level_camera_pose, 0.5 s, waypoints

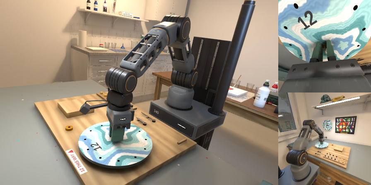R -33 332 494, 0 100 0, -37 0 93, 15. Base. Camera 393, 4 33 94, 99 -12 0
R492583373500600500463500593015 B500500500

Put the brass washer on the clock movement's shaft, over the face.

R492584373500600500463500593030
